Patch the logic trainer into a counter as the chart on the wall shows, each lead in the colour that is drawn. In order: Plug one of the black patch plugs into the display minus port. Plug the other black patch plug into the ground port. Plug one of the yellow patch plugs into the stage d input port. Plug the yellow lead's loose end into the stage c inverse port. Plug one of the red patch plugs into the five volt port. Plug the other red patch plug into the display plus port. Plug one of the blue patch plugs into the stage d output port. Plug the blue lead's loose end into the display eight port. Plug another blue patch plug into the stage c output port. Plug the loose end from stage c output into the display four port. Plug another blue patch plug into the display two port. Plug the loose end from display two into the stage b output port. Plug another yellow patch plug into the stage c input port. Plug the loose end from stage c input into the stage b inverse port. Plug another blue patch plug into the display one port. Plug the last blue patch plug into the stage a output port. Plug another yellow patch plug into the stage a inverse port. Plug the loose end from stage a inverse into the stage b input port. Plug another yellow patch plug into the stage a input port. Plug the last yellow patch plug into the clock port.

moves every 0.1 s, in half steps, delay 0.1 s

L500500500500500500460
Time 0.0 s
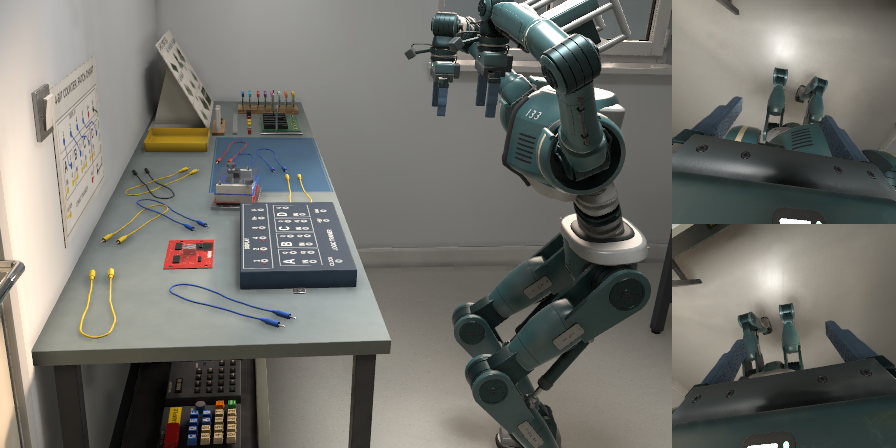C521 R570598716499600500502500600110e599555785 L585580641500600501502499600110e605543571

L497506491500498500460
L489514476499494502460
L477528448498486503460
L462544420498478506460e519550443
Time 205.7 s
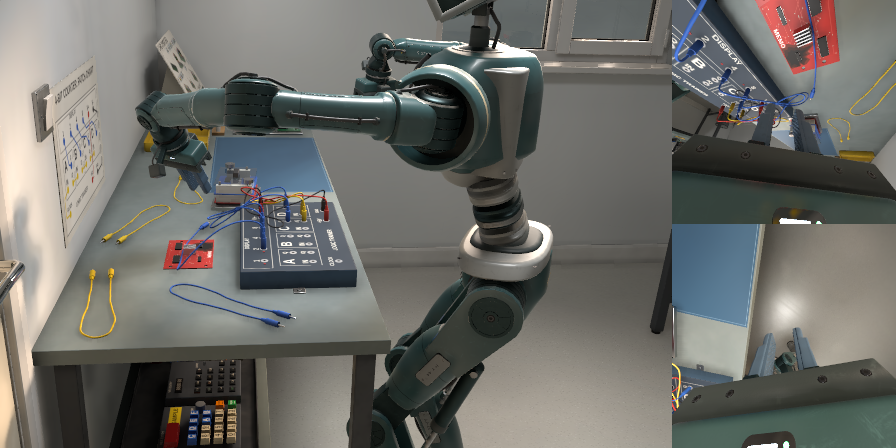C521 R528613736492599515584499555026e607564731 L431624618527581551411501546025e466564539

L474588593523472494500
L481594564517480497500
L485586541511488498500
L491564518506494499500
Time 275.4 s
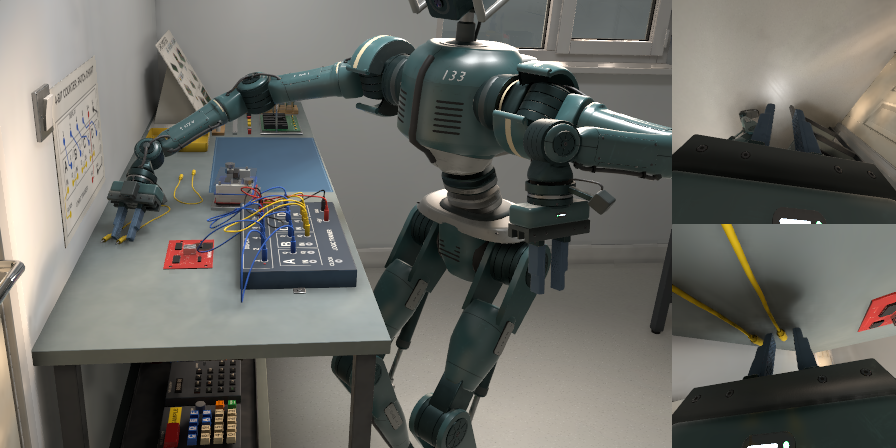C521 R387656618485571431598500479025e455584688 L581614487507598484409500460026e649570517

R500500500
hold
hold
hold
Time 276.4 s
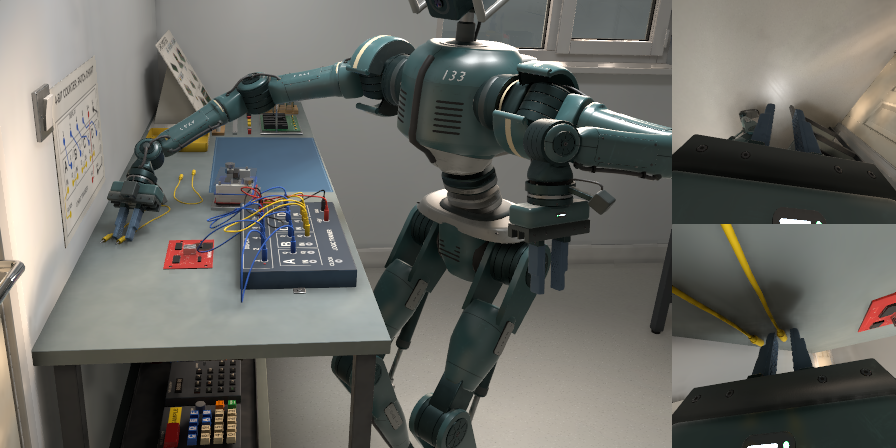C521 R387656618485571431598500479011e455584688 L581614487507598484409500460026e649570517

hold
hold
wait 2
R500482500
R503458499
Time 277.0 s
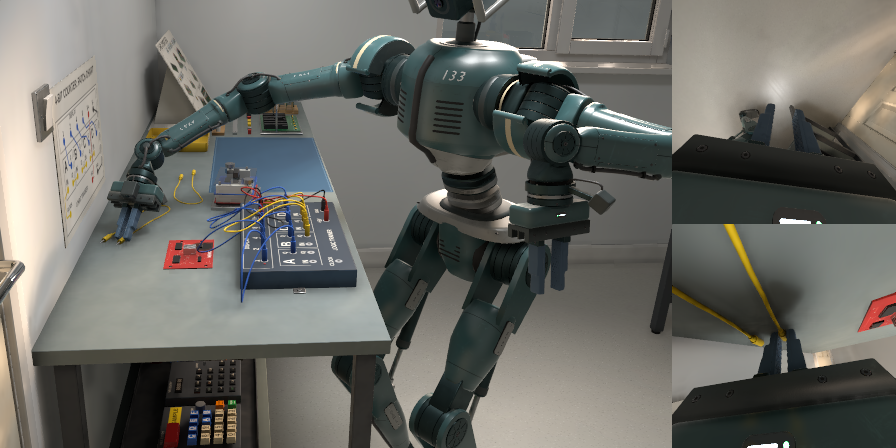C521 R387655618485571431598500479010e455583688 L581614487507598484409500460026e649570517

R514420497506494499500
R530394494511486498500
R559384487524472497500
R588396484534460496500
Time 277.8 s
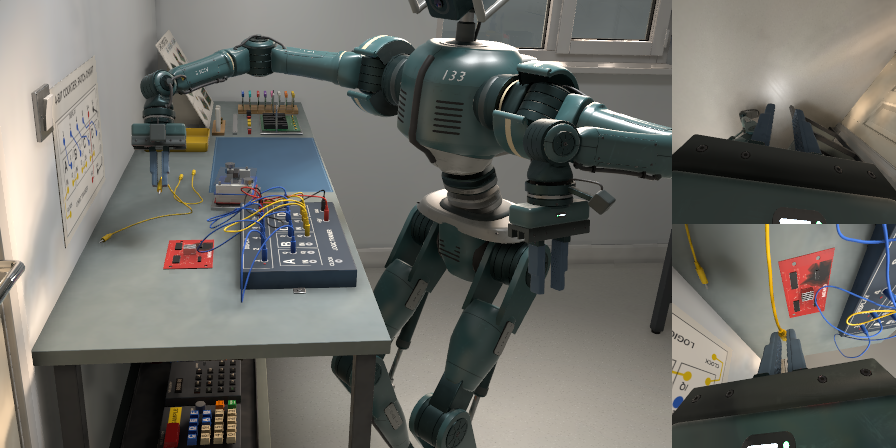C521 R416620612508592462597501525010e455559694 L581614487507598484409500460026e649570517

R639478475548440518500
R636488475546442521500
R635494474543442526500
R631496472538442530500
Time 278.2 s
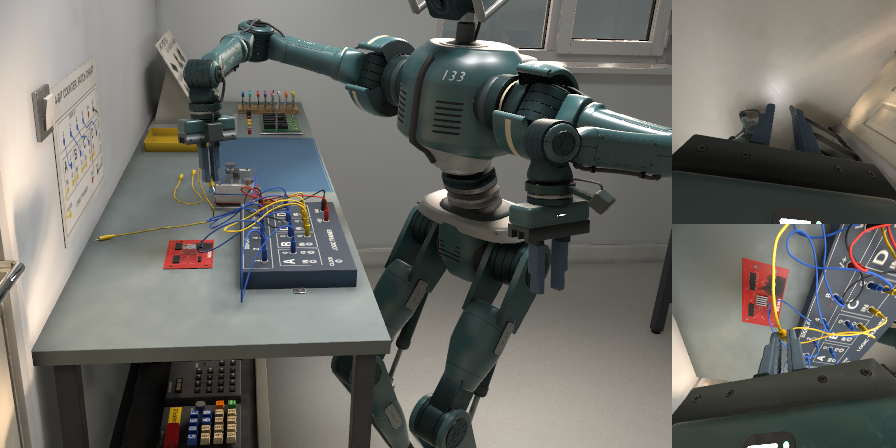C521 R444616607502600497578501563010e453550682 L581614487507598484409500460026e649570517

R628498470533442534500e500448395
R626500469531442537500
R624502465526442541500
R624502462521440545500
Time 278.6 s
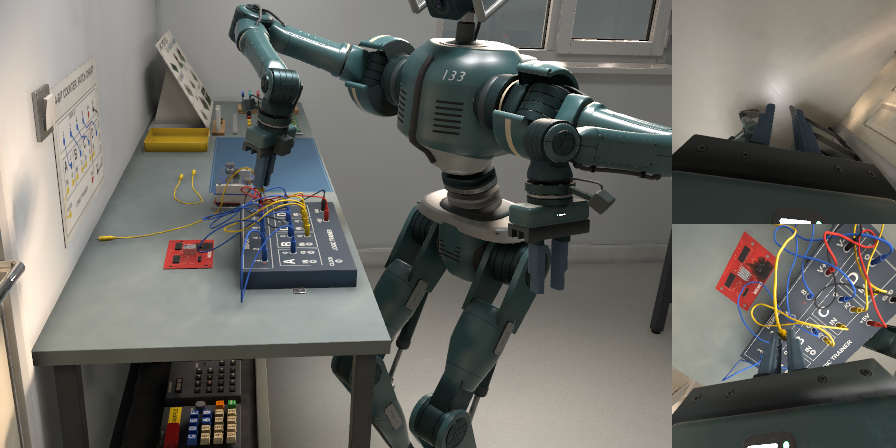C521 R471616599472595514545500589010e455540656 L581614487507598484409500460026e649570517

R618506460517440547500
R610516460513440549500
R586546464507444548500
R559578472502450540500
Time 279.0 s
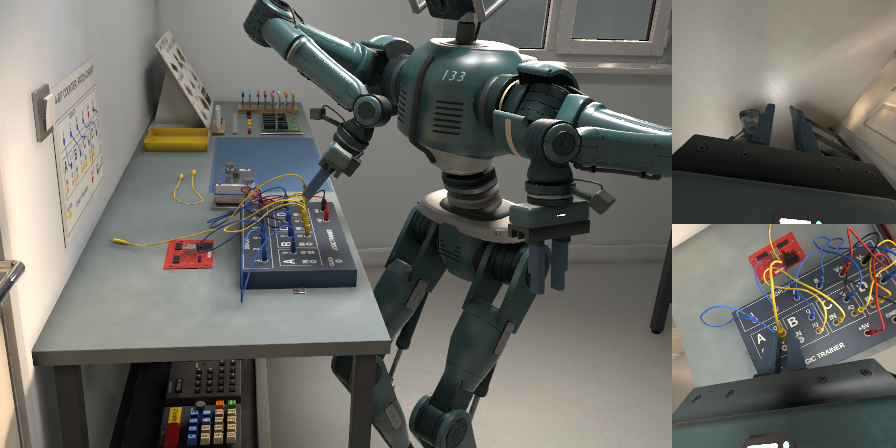C521 R494620591437578502504500600010e472537620 L581614487507598484409500460026e649570517

R522592481501468524500e563554409
R493586488499486509500e528550454
R476556493
R473526497
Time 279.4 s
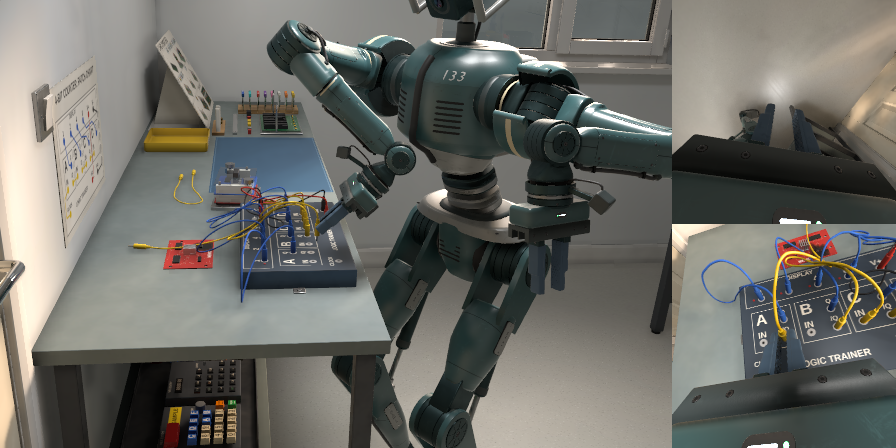C521 R495637589429570492489500599010e480547608 L581614487507598484408500460026e649570517

R482508498
hold
hold
hold
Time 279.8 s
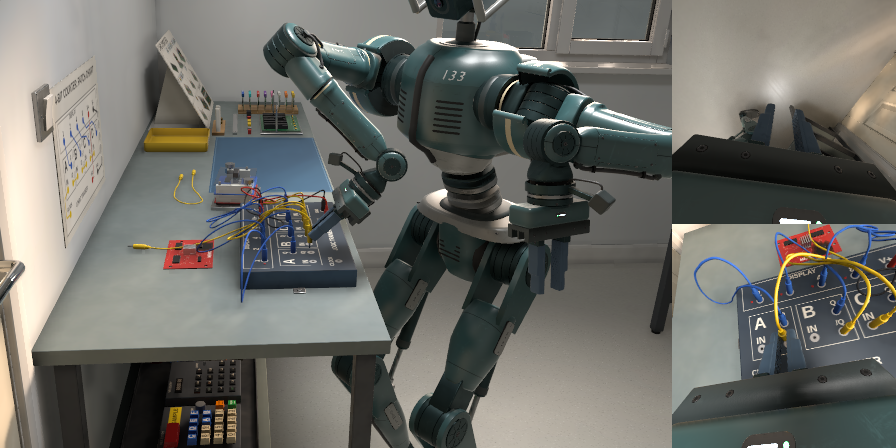C521 R492638588430571492489500599010e479547609 L581614487507598484409500460026e649570517

hold
hold
hold
R503504502
R505510503
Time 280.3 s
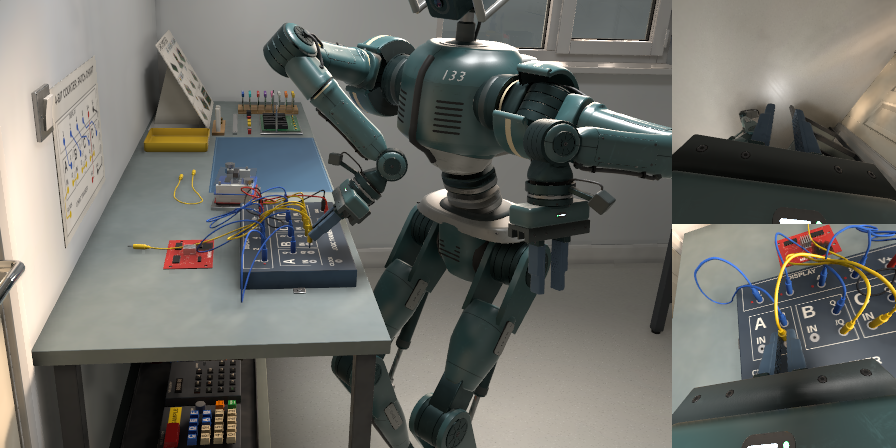C521 R493638588430571492489500599010e479547608 L581614487507598484409500460026e649570517

R503512502
R502512501
R500512500
R500512500
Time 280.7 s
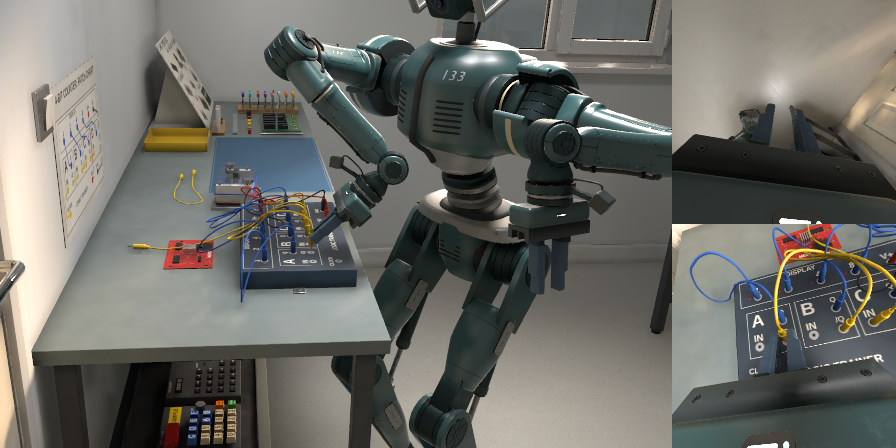C521 R493640589430571492489500599010e479549607 L581614487507598484409500460026e649570517

hold
hold
hold
R500504500
R500506500
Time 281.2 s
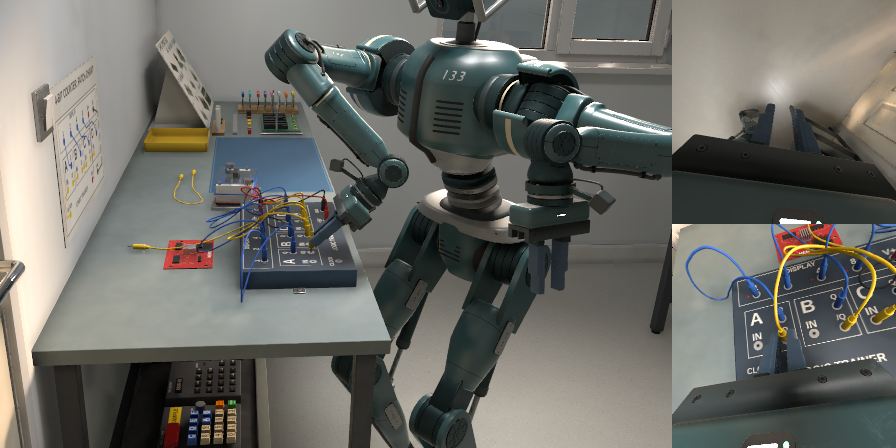C521 R493641589430571492489500599010e480550607 L581614487507598484409500460026e649570517

R500510500
R500512500
R500514500e496516499
R500516500e496520499
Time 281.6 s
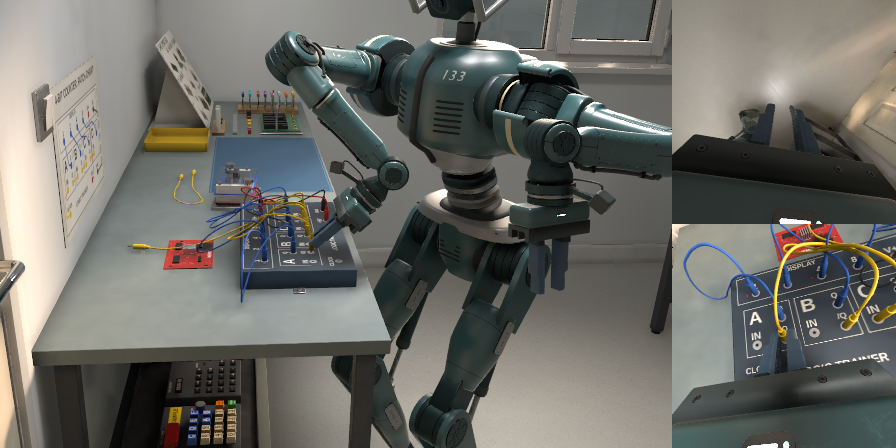C521 R493642589429570492489500599010e480551606 L581614487507598484409500460026e649570517

R502518501e492524502
R502520501
R502522501
R502524501
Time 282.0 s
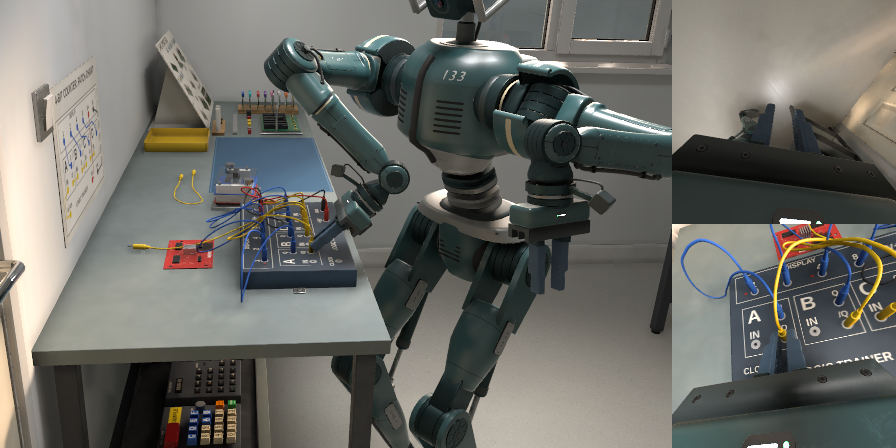C521 R493644589428569492489500599010e479554606 L581614487507598484409500460026e649570517

R500500500501500498500
R500502500502500494500
hold
hold
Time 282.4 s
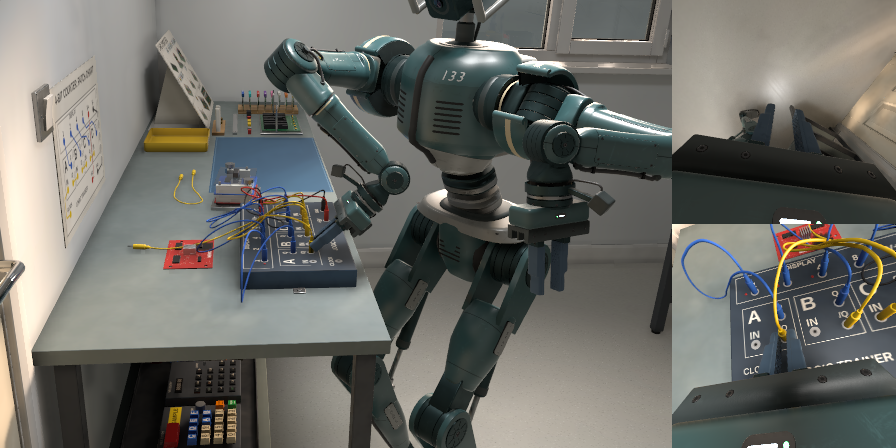C521 R493644589429570492489500599010e479554607 L581614487507598484409500460026e649570517

hold
hold
R502502501501500498517
hold
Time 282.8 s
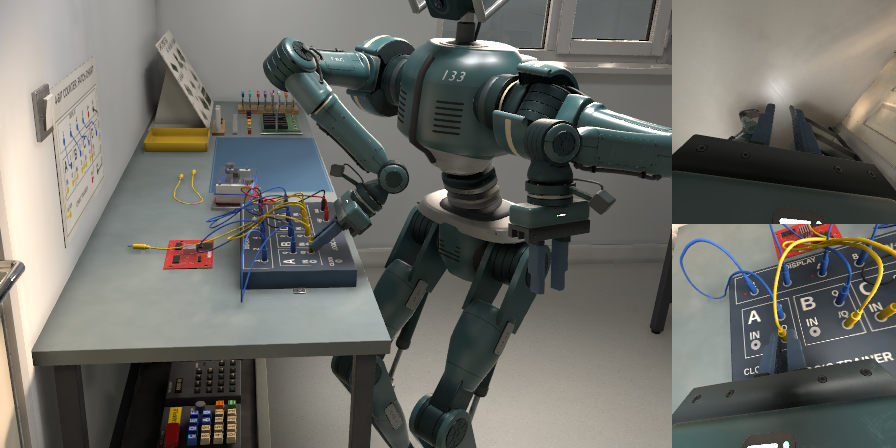C521 R493644589429570493489500599011e479554607 L581614487507598484409500460026e649570517

hold
hold
R503496499
R513484502
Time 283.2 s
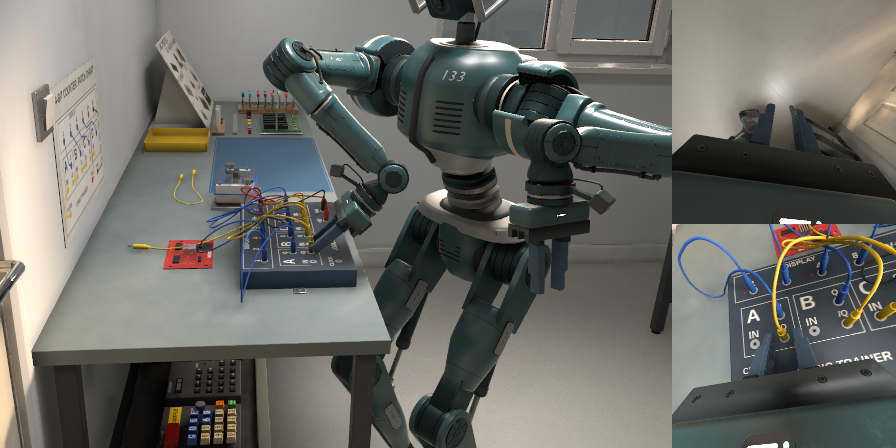C521 R494644589430571493489500599027e479554607 L581614487507598484409500460026e649570517

R530468505
R546442511501510496500
R544424517501524488500
R507428522498544477500
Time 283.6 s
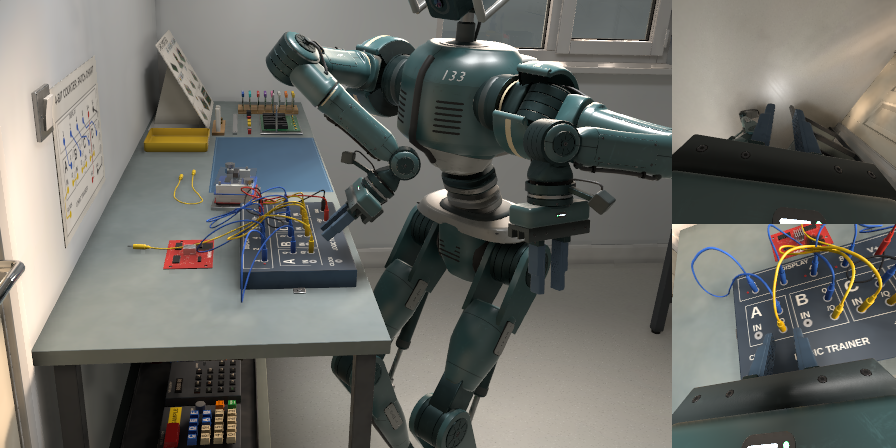C521 R501633591432573498497500600027e479549608 L581614487507599484409500460026e649570517

R470442523496562471500
R445456521493574467500
R440468518491574467500
R438480517485574468500
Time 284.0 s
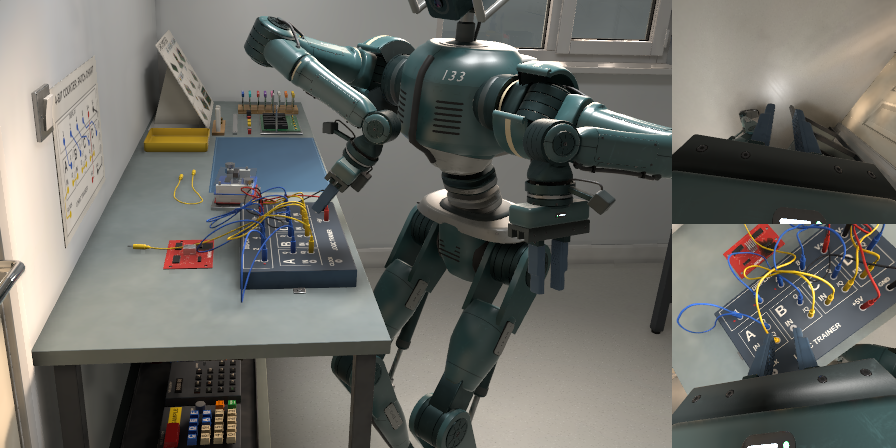C521 R492623595455587522544500590027e464545627 L581614487507599484408500460026e649570517

R435488515480572472500
R433492511478572476500
R432494508474574478500
R431496507471574483500
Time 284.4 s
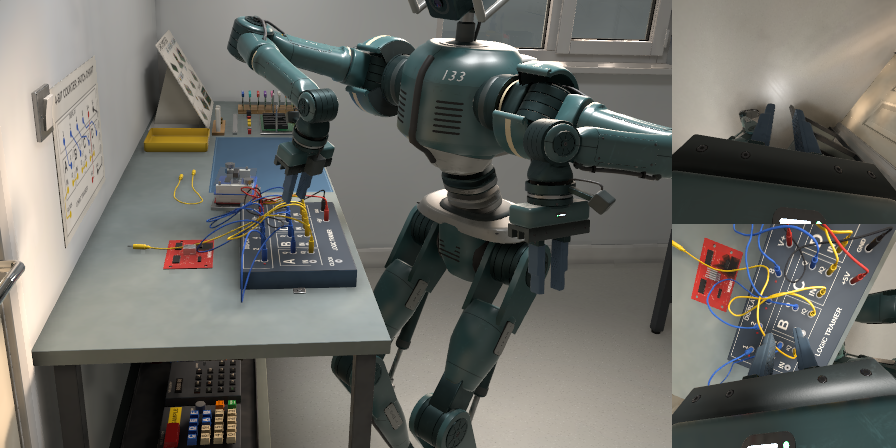C521 R478621598486596523584499555027e453548650 L581614487507599484409500460026e649570517

R429498506470572487500
R426498503468572491500
R422500501467572495500e496514589
R420500502467572500500e502510583
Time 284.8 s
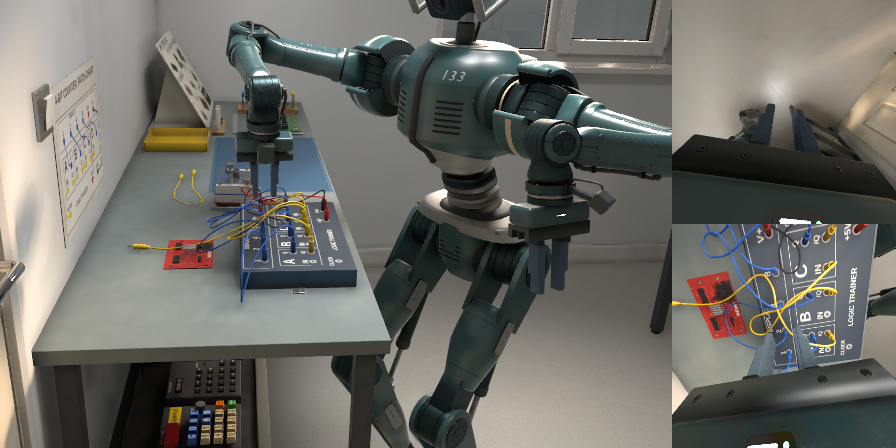C521 R463620599501600504600499505027e451552670 L581614487507599484409500460026e649570517

R417502502466572504500
R414504503467574509500
R413506505470574513500
R410508505471572519500
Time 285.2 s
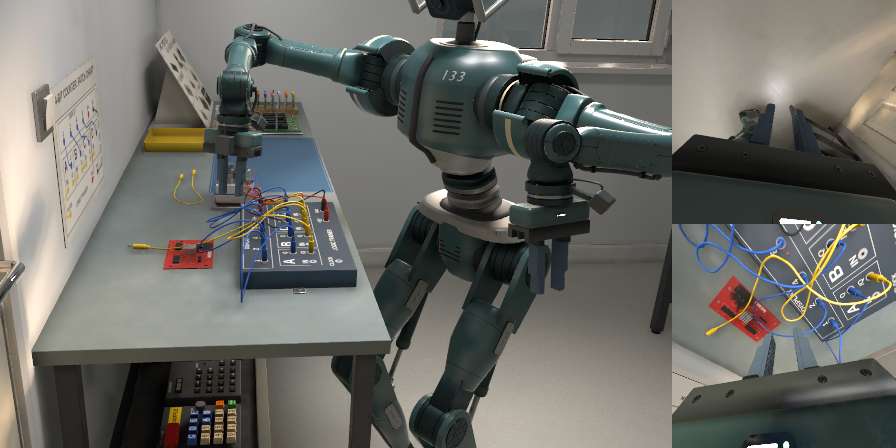C521 R445621600491598482589499454027e452555684 L581614487507599484409500460026e649570517

R409510507473572523500
R407514510476574525500
R406520512480574527500
R405530516483574529500
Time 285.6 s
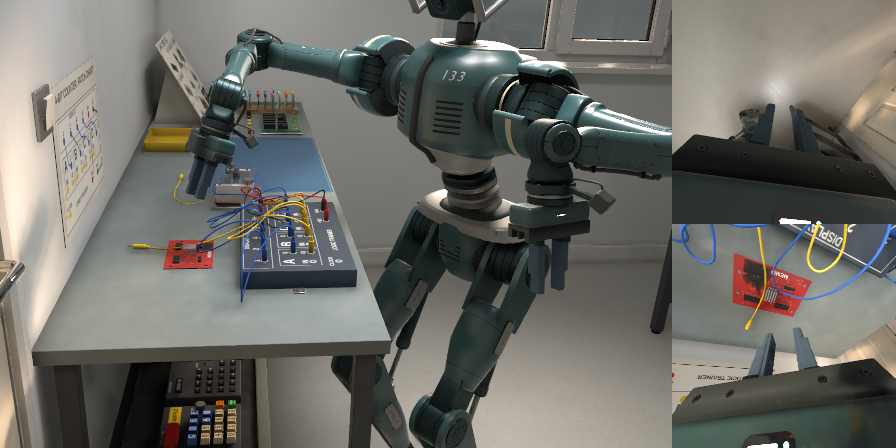C521 R425624602463590477554500416027e453559688 L581614487507598484409500460026e649570517

R406542519486574532500e489518459
R405564521491572535500
R412580521497568534500
R436588517499552526500
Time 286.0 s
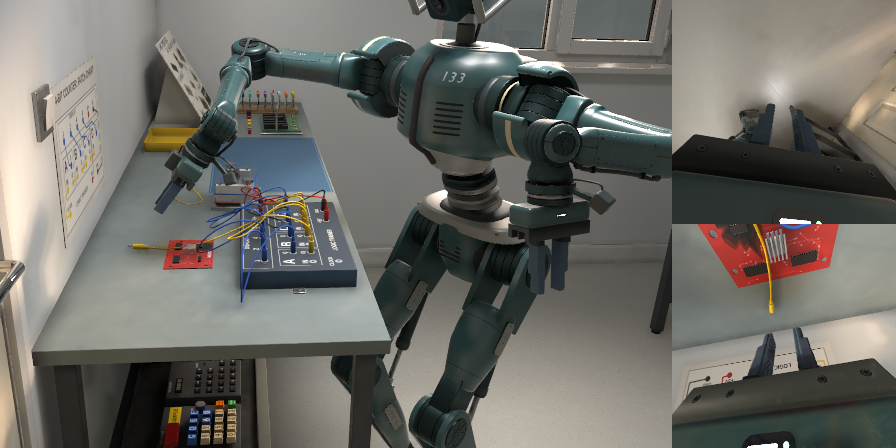C521 R406636606437577497506500400027e450565677 L581614487507598484409500460026e649571517

R458582513499536519500
R478562507501518510500
R493540503
R500518500502502501500
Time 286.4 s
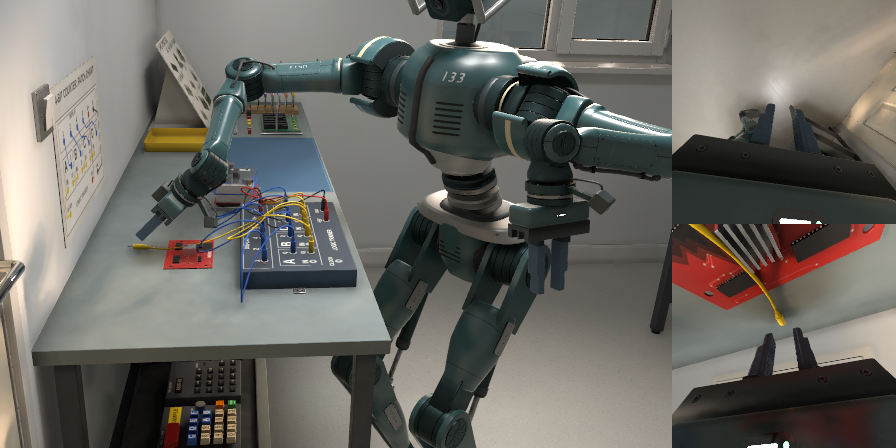C521 R400650608431572508489500401027e450573669 L581614487507598484408500460026e648571517

hold
R500500500500500500500
R500500500
hold
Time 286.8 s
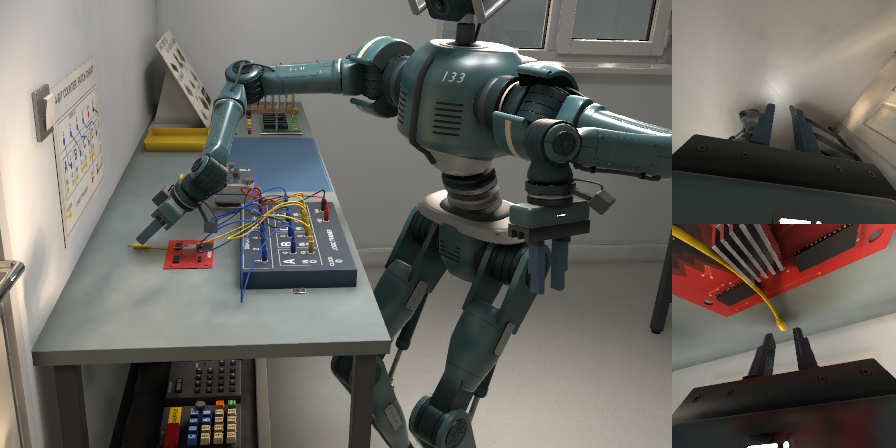C521 R400650608430571508489500401027e450574668 L581614487507598484409500460026e648571517

hold
R498500499
R494502501500498500500
R492504502499494502500
R489504505499494502500
R489504505499494502500
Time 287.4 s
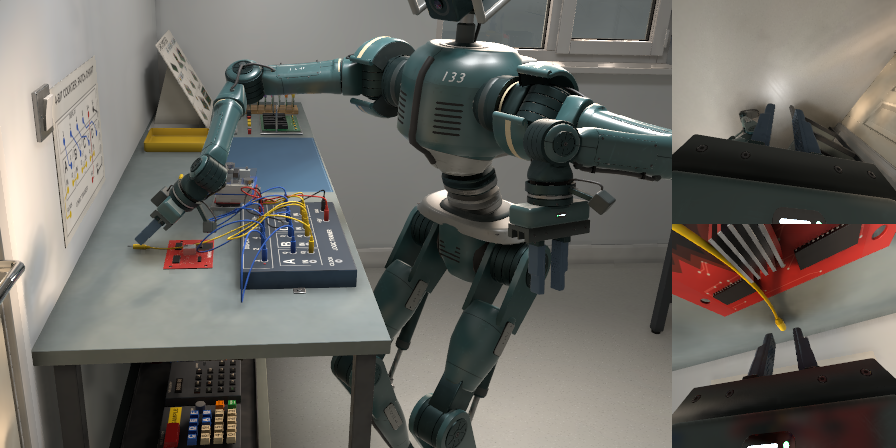C521 R399651608430571506491500400027e450574669 L581614487507598484409500460026e648571517

R492506502502494501500
R497510501
R500512500
R500512500
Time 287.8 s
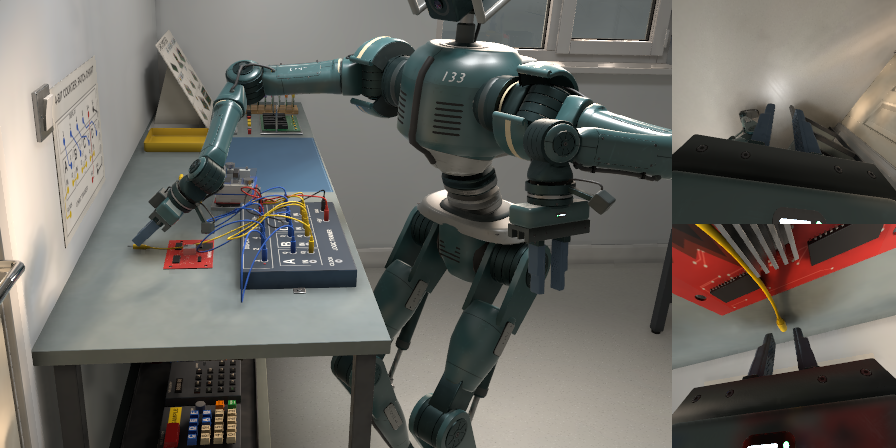C521 R398653609429571504495501400027e450575670 L581614487507598484409500460026e648571517

R500512500e500500493
R501512498
R498510499
R500512500
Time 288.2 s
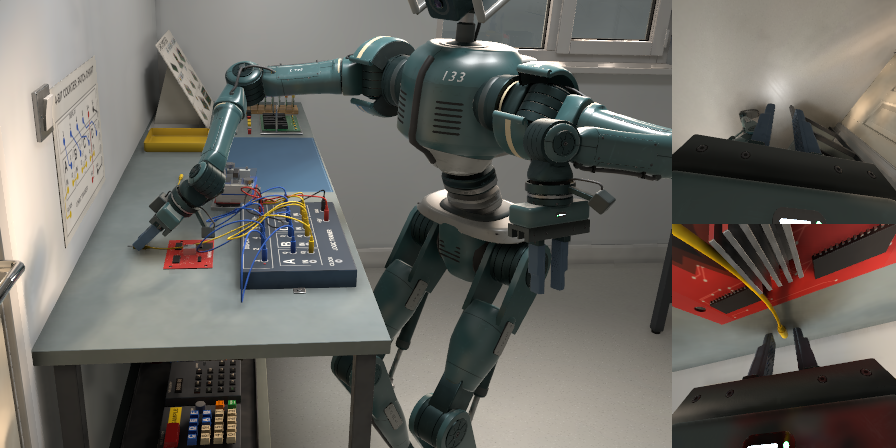C521 R398655609429571504495501400027e450575668 L581614487507598484409500460026e649570517

R500512500
R500500500
hold
hold
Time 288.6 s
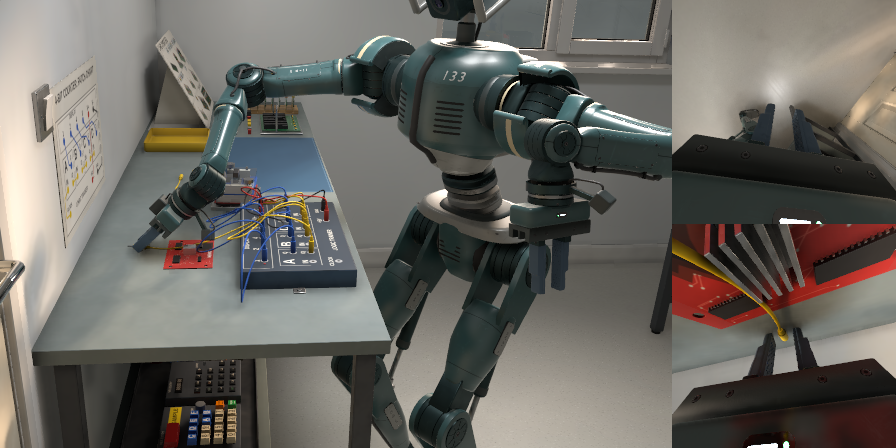C521 R398655609429571504494501400026e450576668 L581614487507598484409500460026e649570517

hold
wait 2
R500500500500500500474
hold
hold
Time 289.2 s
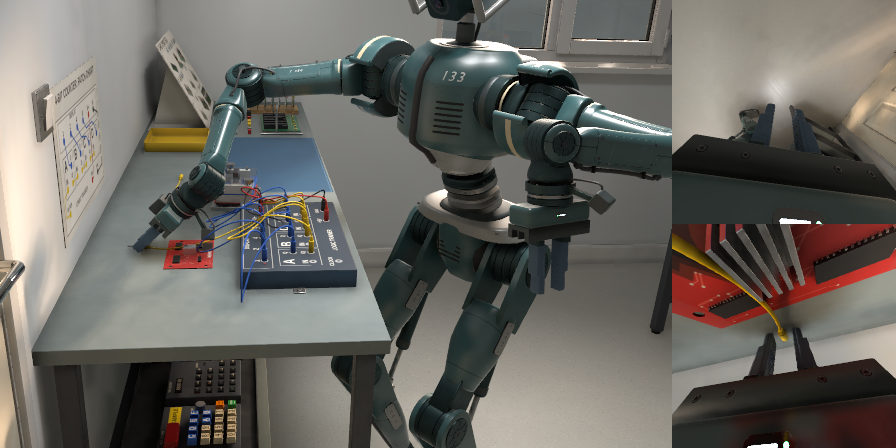C521 R398655609429571504495501400016e450576668 L581614487507598484409500460026e649570517

hold
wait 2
R500496500
R500480500497500501500
R503454499497498498500
